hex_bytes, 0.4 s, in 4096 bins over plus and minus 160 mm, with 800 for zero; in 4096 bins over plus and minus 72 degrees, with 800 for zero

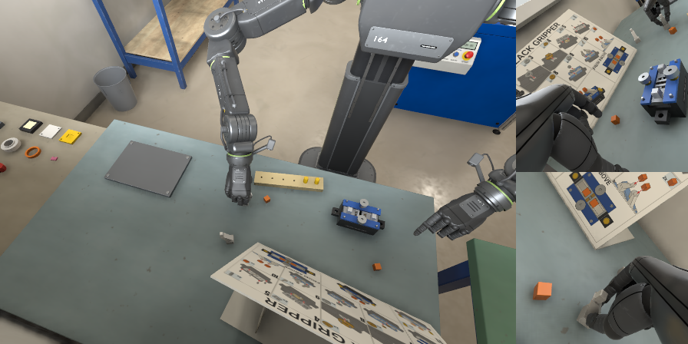R -43 647 332, 0 100 1, -5 1 -100, 2, tips 12 28 104, 13 47 105, 6 37 58, -8 34 52, -17 32 47. L 381 574 224, -21 97 -7, 87 22 44, 46, tips 12 1 104, 13 -79 106, 5 -37 62, -8 -34 55, -18 -33 50. Base. Camera 677, -1 84 54, 100 1 0

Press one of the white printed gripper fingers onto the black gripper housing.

8047FF7BC80180180EFF58008008008008008008018037CC8027FE7E67FA8017E68008008008008008006D2800800800800800800800800800800800800800800800800800800
